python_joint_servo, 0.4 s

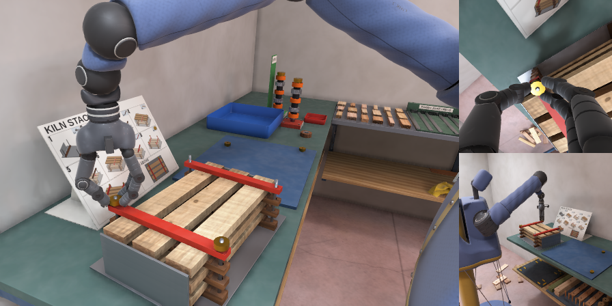R joints 120 -12 -117 78 -64 35 -63, 742 300 1010, 0 -1 -100, -44 -90 0, 16, tips 0 -19 176, 15 20 178, -15 19 178. Torso joints 622. Base. Camera 193 617 1372, 55 -74 -39, -79 -61 5
arm.servo_j([2.100, -0.214, -2.036, 1.354, -1.110, 0.617, -1.100])
arm.gripper.move(0.016)
arm.move_thumb(0.000, -0.019, 0.176)
arm.move_index(0.015, 0.020, 0.178)
arm.move_middle(-0.015, 0.019, 0.178)
torso.move(0.622)
base.move(0.000, 0.000, 0.000)

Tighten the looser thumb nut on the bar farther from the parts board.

arm.servo_j([2.023, -0.191, -1.930, 1.322, -1.250, 0.528, -0.467])
arm.gripper.move(0.001)
arm.move_thumb(0.000, 0.000, 0.167)
arm.move_index(0.015, 0.004, 0.172)
arm.move_middle(-0.015, 0.003, 0.171)
torso.move(0.624)
